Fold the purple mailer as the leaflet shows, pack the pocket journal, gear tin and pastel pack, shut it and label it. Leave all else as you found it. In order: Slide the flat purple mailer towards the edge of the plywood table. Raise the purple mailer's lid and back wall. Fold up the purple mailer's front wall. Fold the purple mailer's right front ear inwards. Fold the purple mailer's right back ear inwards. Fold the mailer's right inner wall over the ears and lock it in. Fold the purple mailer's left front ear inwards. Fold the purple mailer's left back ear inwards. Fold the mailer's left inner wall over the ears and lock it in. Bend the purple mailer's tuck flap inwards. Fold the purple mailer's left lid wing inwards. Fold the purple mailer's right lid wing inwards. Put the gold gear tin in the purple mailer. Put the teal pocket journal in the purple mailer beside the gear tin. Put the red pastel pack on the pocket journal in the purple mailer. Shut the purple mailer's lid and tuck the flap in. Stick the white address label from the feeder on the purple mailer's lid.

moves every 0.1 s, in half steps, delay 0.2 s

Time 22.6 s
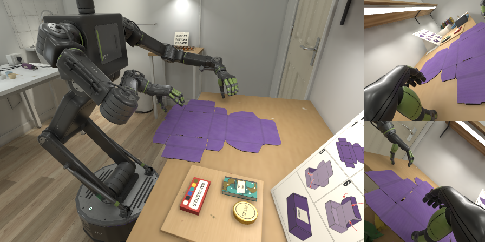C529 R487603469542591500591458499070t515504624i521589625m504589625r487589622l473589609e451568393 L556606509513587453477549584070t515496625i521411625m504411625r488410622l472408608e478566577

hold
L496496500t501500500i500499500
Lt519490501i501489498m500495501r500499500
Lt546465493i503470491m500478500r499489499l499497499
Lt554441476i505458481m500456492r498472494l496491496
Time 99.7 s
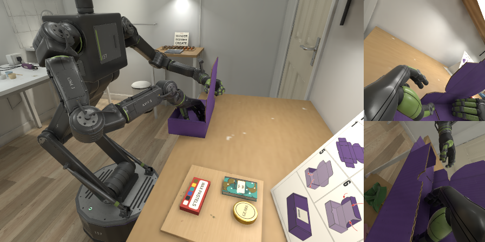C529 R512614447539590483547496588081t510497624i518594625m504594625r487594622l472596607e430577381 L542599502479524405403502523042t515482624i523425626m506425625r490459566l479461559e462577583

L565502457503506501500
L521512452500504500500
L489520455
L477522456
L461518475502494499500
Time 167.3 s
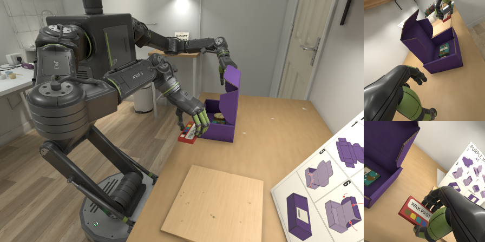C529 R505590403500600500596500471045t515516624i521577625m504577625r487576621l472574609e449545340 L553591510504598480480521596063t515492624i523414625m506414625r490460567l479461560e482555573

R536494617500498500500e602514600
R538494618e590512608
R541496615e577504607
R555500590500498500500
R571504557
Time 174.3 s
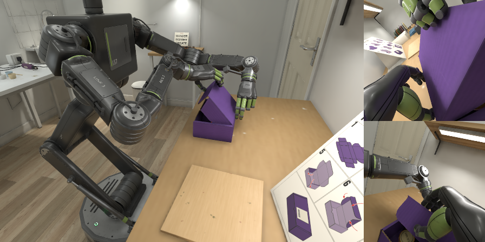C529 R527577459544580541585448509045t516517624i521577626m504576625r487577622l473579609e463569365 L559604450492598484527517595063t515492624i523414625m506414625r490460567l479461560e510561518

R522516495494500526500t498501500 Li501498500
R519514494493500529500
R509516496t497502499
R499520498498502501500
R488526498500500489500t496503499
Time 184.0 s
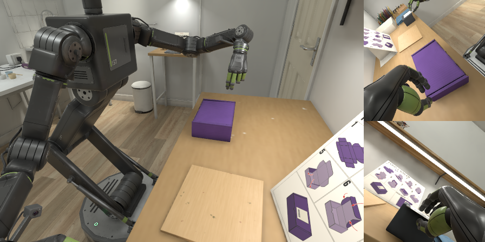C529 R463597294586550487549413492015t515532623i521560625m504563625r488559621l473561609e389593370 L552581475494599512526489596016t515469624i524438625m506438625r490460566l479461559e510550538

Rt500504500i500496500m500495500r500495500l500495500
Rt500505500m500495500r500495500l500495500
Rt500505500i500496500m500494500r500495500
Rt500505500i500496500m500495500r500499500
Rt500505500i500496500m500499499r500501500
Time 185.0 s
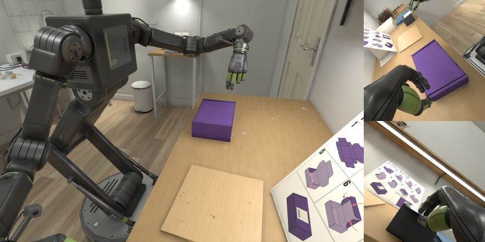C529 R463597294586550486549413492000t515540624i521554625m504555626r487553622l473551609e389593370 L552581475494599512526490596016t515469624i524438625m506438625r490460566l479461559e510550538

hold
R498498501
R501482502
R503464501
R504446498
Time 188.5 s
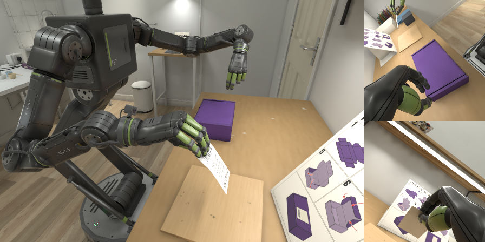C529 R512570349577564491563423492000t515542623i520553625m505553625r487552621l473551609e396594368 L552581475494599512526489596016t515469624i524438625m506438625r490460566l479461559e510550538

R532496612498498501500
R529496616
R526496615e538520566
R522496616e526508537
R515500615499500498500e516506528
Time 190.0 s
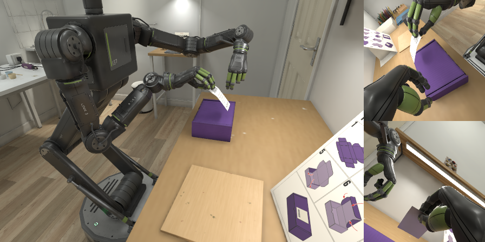C529 R525571444585550486550414492000t515541623i521553625m505553625r487552621l473550609e422605408 L552581476494599512526490596016t515469624i524438625m506438625r490460566l479461559e510550538

R498520501
hold
hold
R499498498
hold
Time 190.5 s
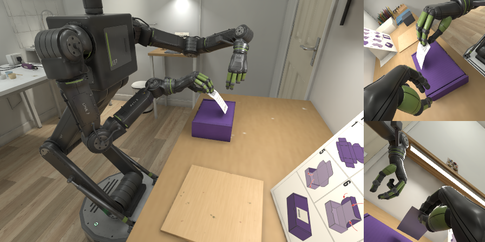C529 R525577446586550486549413492000t515541623i521553625m505553625r487552621l473550609e421606407 L552581476494599512526490596016t515469624i524438625m506438625r490460566l479461559e510550538

hold
R498498494
hold
hold
hold
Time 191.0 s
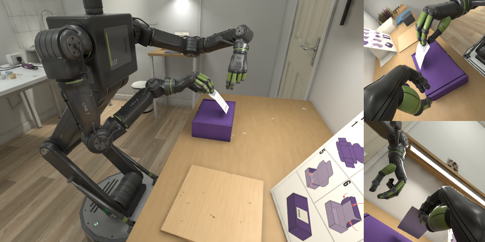C529 R525577446586550486549413492000t515541623i521553625m505553625r487552621l473550609e421606407 L552581476494599512526490596016t515469624i524438625m506438625r490460566l479461559e510550538

R506512500500498500500
R513526501500496500500 L494498492
R509532501 L478500453
R497530499 L460502410500498500500
R485534500 L452502390
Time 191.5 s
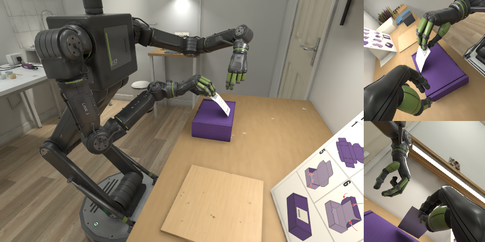C529 R528581447586550488550413493000t515541623i521553625m505553625r487552621l473550609e421606405 L550582472494599512526490596016t515469624i524438625m506438625r490460566l479461559e510551536

R477538503 L450506391500498500500
R474542506 L454522415e503514460
R477540507 L463542442499498498500
R486524504 L475552471
R494506500 L486554493
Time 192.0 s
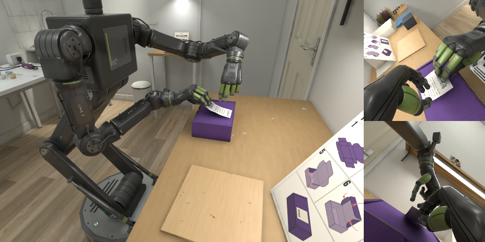C529 R522592447586550488550413493000t515541623i521553625m505553625r487552621l473550609e415606404 L539587447494599513524489597016t515469624i524438625m506438625r490460566l479461559e512555524

L494546502
L498536501
L498520501
L500518504
Li500496502m500497502
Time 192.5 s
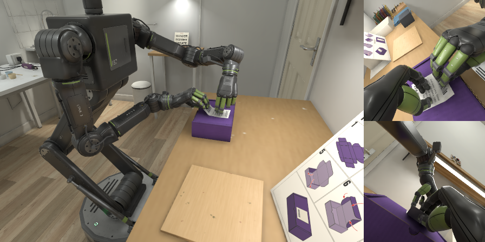C529 R522594448586550488550414493000t515540624i521553625m505551625r487552621l473550609e414606403 L537596445494599511524491597013t515469624i524441624m506440624r490460566l479461559e510560524

Lm500496503
R500498500 Li500495503m501495503
Li501494502
Li501493502m501494503
Li501493502
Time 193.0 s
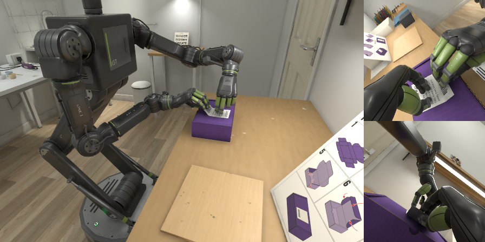C529 R522594448586550488550413493000t515540624i521553625m505551625r487552621l473550609e414606403 L537596445495599510524491597013t515469624i523441625m506440624r490460566l479461559e509560524

Rt501507498 Li501492503m500493504
Rt500503499i500498499m500499499
Rt500499500i500501500m500501500r500501500l500501500 Li501491503m500493504
Rt500497500i500503500m500503500r500503500l500503500 Lm500492503
Rt500496499i500505500m500505500r500505500l500505500 Li501490502
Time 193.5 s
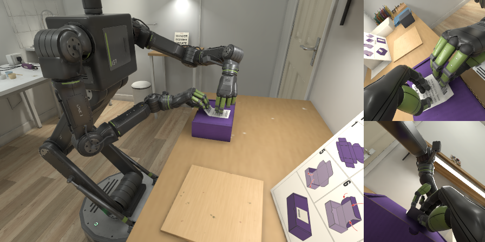C529 R522594448586550488550413493000t515539624i521553625m505551625r487552621l473551609e414606403 L537596446495599510524491597014t515469624i523440625m506439625r490460566l479461559e509560524

R499500498t500493499i500508500m500510500r500508500l499514500 Lm500492503
Rt500493500r500508500l500511500 Li501490501
Rt500494501i500504501l500508500
Rr500503501 Li501490502m501492504
hold
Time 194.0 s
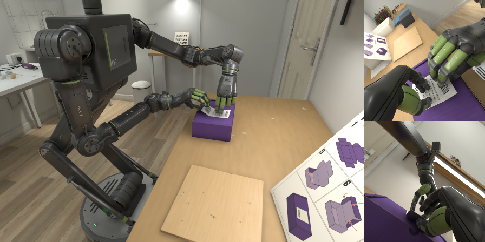C529 R522594448586550488549413493017t515530624i521561625m505562625r487562621l473564609e414606403 L537596446495599510524491597015t515469624i523438625m506438624r490460566l479461559e509560524

Rt499498500i500501500m499501501r500501500l500501500
R489500500r500501500
R472498505t499497499i500503500m500503500r500503500l500503500 Li501491502
R455494512 Lm500491505
R444490517t499496499i500503500m500503500r500503500l500503500 Li501492501
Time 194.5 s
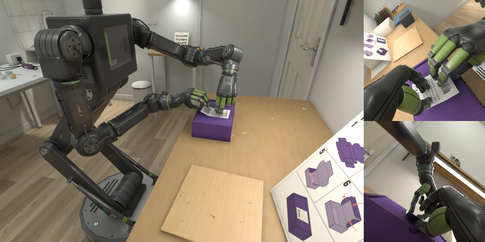C529 R520594448586550487549413493021t515527625i521563626m504563626r487564622l473566609e413606403 L537596446495599510524491597016t515469624i524437626m507438625r490460566l479461559e509560524

R433486521t501493499i500505500m500505500r500505500l500505500 L502520504504498500500
R426484524 Li501495501
R443486519 L502522506i500497501m499489504
R472490510t503499499 Li500498501
Rt501503501 Li499499501
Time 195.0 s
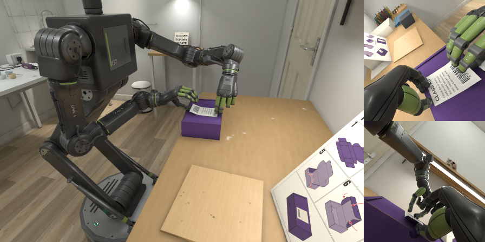C529 R507592452586550488549413494033t514521624i521569626m504569625r487570622l473572609e404606404 L537596445494599510524492597018t515469624i525433626m506438626r490460566l479461559e510560524

Rt500504501 Li500501500
hold
Li499502500m501491503
R502502499 Li499503500
R504502500 Li499504500
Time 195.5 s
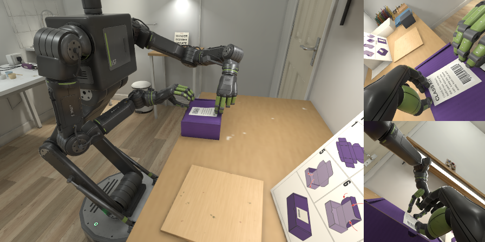C529 R505591452586550488549413493031t515524624i521569626m504570625r487570622l473572609e402606404 L537596445494599510523492597018t515469624i524433626m506438626r490460566l479461559e509560524

R504502500 Li499504500
Li499505500
hold
Li499505499
R497498499t500495500i500505500m500505500r500505500l500505500 Li499505499
R477484497 Li499506498
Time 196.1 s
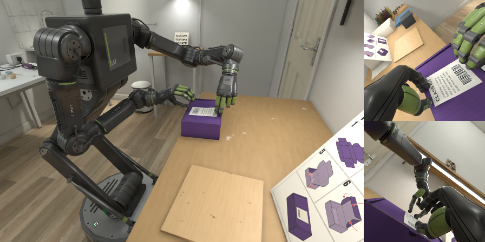C529 R505591452586550488549413493030t515524624i521569626m504570625r487570622l473572609e402606404 L537596445494599510523492597018t515469624i524435627m506437626r490460566l479461559e509560524

R455476486500496500500t500495500i500505500m500505500r500505500l500505500 L499518509m501492502
R455486449500490500500i500503500 L488496514506492500500i498507498
R465500417500486500500t500497500i500503500m500503500r500503500l500503500 L470478517504486500500
R468502403500484500500m500502500r500502500e468456362 L444476517i500500499m500497502
R467504401500482500500t500497500i500502500m500502500r500502500l500502500 L424484516502498499500i501497501m499505499
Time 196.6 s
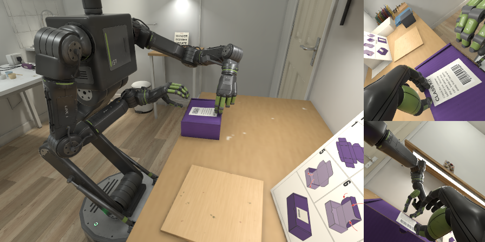C529 R497588445586550492550413496042t515519624i521575626m504575625r487576622l473578609e393603390 L535595447494599511519490598018t515469624i523441625m507431627r490460566l479461559e509560528

R468504403500482500500 L418492517i501496501m499508498
R468504403500484500500t500498500i500502500m500502500r500502500l500502500 L423498517
R470504402500484500500 L437506515
R472504412500486500500 L454516510m500501499
R484502450500492500500 L478526505
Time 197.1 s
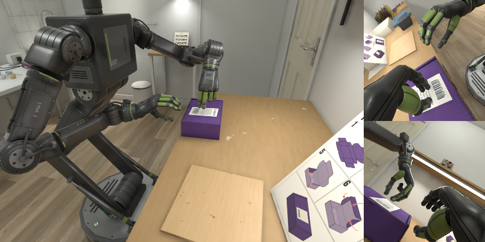C529 R488589419586550507550413504048t515515624i521578626m504578625r487579622l473581609e386578352 L515592451494599512517490598016t515469624i524438625m506437626r490460566l479461559e504564537

L494530502
L501520502
L502504506
L502476506
L503448512t500502500i500497500m500496501
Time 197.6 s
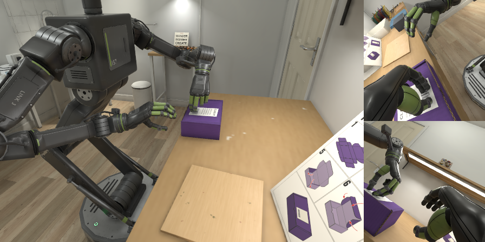C529 R485589410586550512549413507049t515515624i521579626m504579625r487579622l473582609e385569345 L511597451494599511517490598015t515469624i524438625m506439624r490460566l479461559e503566538

R500498500 L504436535
L507446564t500506500i500494500m500495500
L511458589i500496500
L514466602t500507500i500494500m500494500
L514470607
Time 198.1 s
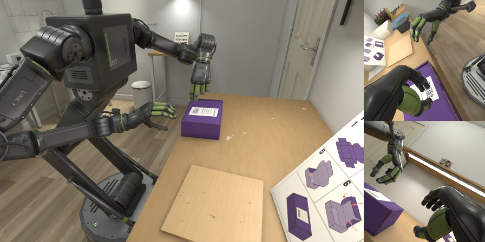C529 R486590410586550512550413507049t515515624i521579626m504579625r487579622l473582609e385569345 L512584461494599512517490598024t515473624i524433625m506433625r490460566l479461559e502559548

L514470607501500502500t500507500i500494500m500493500
L514470607i500495500
L513472605t500506500i500494500m500494500
L515470604t500505500i500495500m500495500
L513474594
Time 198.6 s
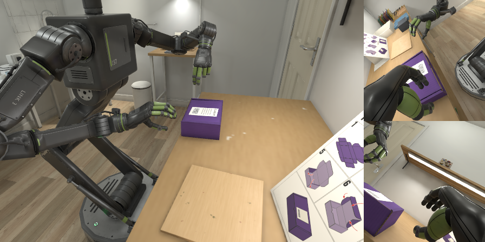C529 R486590410586550512550413507049t515515624i521579626m504579625r487579622l473582609e385569345 L516576491493599511517490598041t515481624i524425625m506425625r490460566l479461559e489549570

L507484553
L502494514
hold
hold
hold
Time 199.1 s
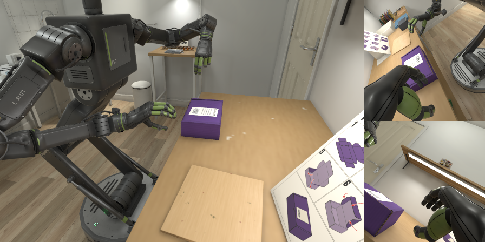C529 R485589410586550512550413507049t515515624i521579626m504579625r487579622l473582609e385569345 L518571507493599511517490598049t514485624i524421625m506421625r490460566l479461559e483544577

hold
R498498501 L499500498
R496498502
hold
hold
hold
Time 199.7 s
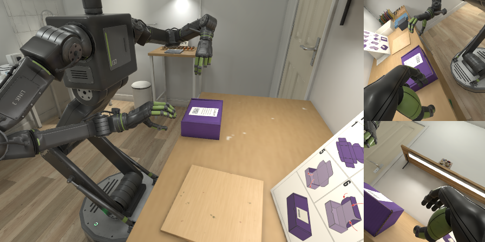C529 R485589410586550512550413507049t515515624i521579626m504579625r487579622l473582609e385569345 L519571506493599512517490598049t514485624i524421625m506420625r490460566l479461559e483544576

hold
hold
hold
hold
hold
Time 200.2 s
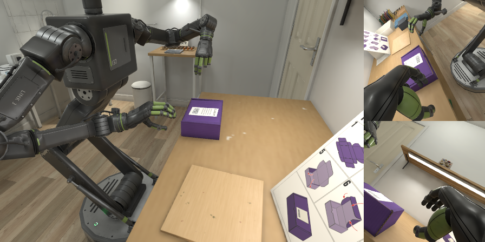C529 R485589410586550512550413507049t515515624i521579626m504579625r487579622l473582609e385569345 L519571506493599512517490598049t514485624i524421625m506420625r490460566l479461559e483544576

hold
hold
hold
hold
hold
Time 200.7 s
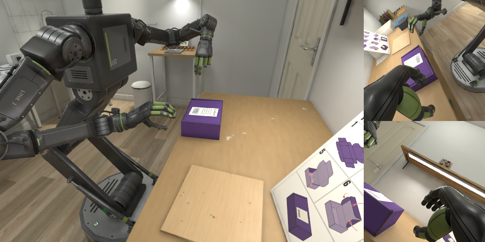C529 R485589410586550512550413507049t515515624i521579626m504579625r487579622l473582609e385569345 L519571506493599512517490598049t514485624i524421625m506420625r490460566l479461559e483544576

done
